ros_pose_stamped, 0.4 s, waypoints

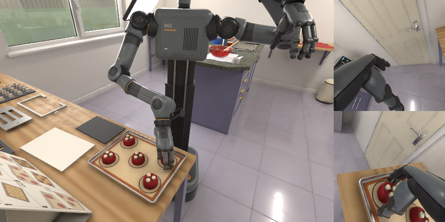R 571 -2 23, 0 1 -100, 98 21 0, 74, tips 16 1 124, 28 92 125, 6 92 125, -13 40 66. L 440 358 445, 0 -2 -100, -97 -24 0, 96, tips 17 13 122, 29 -106 123, 6 -107 125, -18 -107 121. Base. Camera 1081 56 572, -84 -11 -53, -14 99 2
right_pose: {position: {x: 0.5712, y: -0.0024, z: 0.0227}, orientation: {x: -0.627, y: -0.779, z: -0.004, w: 0.005}}
right_gripper: {position: 0.0742}
right_thumb: {thumb_x: 0.0164, thumb_y: 0.0012, thumb_z: 0.1238}
right_index: {index_x: 0.0277, index_y: 0.0918, index_z: 0.1247}
right_middle: {middle_x: 0.0056, middle_y: 0.0919, middle_z: 0.1248}
right_ring: {ring_x: -0.0131, ring_y: 0.0401, ring_z: 0.0663}
left_pose: {position: {x: 0.4399, y: 0.3578, z: 0.4452}, orientation: {x: 0.788, y: -0.615, z: 0.004, w: 0.007}}
left_gripper: {position: 0.0960}
left_thumb: {thumb_x: 0.0169, thumb_y: 0.0127, thumb_z: 0.1220}
left_index: {index_x: 0.0291, index_y: -0.1060, index_z: 0.1235}
left_middle: {middle_x: 0.0056, middle_y: -0.1069, middle_z: 0.1246}
left_ring: {ring_x: -0.0180, ring_y: -0.1070, ring_z: 0.1210}
base: {forward: 0.0000, left: 0.0000, turn_left: 0.000}

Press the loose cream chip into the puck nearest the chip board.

right_pose: {position: {x: 0.5712, y: -0.0028, z: 0.0675}, orientation: {x: -0.627, y: -0.779, z: -0.004, w: 0.004}}
right_gripper: {position: 0.0739}
right_thumb: {thumb_x: 0.0166, thumb_y: 0.0012, thumb_z: 0.1238}
right_index: {index_x: 0.0279, index_y: 0.0921, index_z: 0.1247}
right_middle: {middle_x: 0.0056, middle_y: 0.0921, middle_z: 0.1248}
right_ring: {ring_x: -0.0131, ring_y: 0.0401, ring_z: 0.0659}
left_pose: {position: {x: 0.4398, y: 0.3576, z: 0.4452}, orientation: {x: 0.788, y: -0.615, z: 0.004, w: 0.006}}
